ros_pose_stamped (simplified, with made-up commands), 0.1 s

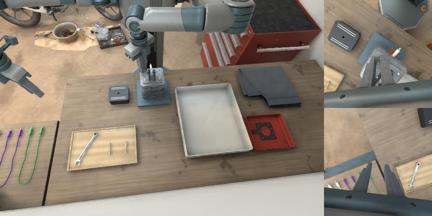R 559 -510 227, 0 0 -100, 52 85 0, 33. L 446 -61 183, 0 0 -100, -65 76 0, 12. Base. Camera 973 -44 813, -43 7 -90, 12 99 2
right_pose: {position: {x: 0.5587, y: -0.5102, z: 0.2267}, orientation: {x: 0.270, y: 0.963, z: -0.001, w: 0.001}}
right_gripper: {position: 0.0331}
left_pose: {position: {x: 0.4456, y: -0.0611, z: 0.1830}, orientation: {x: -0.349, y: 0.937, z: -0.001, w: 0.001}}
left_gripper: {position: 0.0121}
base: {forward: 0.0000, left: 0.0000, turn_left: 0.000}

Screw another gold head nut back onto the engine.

right_pose: {position: {x: 0.5590, y: -0.5103, z: 0.2264}, orientation: {x: 0.270, y: 0.963, z: -0.001, w: 0.001}}
left_pose: {position: {x: 0.4442, y: -0.0575, z: 0.1831}, orientation: {x: -0.090, y: 0.996, z: -0.001, w: 0.001}}
left_gripper: {position: 0.0000}
base: {forward: 0.0000, left: -0.0002, turn_left: 0.000}
